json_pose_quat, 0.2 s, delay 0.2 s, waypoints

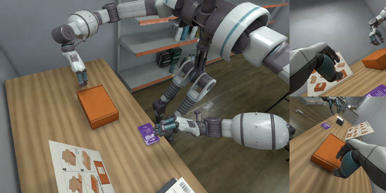R 675 -219 927, 0 -1 -100, 1 100 -1, 42, tips 21 27 154, 30 90 155, 6 89 154. L 477 286 948, 71 -33 -62, -59 18 -79, 40, tips 21 -28 153, 30 -88 155, 5 -88 154. Base. Camera 804 499 1562, -46 -51 -73, -83 54 14
{"right": {"position": [0.675, -0.219, 0.927], "rotation": [0.002, 0.006, 1.000, -0.005], "gripper": 0.042, "thumb": [0.021, 0.027, 0.154], "index": [0.030, 0.090, 0.155], "middle": [0.006, 0.089, 0.154]}, "left": {"position": [0.477, 0.286, 0.948], "rotation": [0.219, -0.515, 0.736, -0.380], "gripper": 0.040, "thumb": [0.021, -0.028, 0.153], "index": [0.030, -0.088, 0.155], "middle": [0.005, -0.088, 0.154]}, "base": [0.000, 0.000, 0.000]}

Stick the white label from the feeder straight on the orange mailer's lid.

{"right": {"position": [0.676, -0.218, 0.927], "rotation": [0.001, 0.006, 1.000, -0.006], "index": [0.030, 0.089, 0.155]}, "left": {"position": [0.436, 0.378, 0.923], "rotation": [0.305, -0.555, 0.680, -0.371]}, "base": [0.000, 0.000, 0.001]}
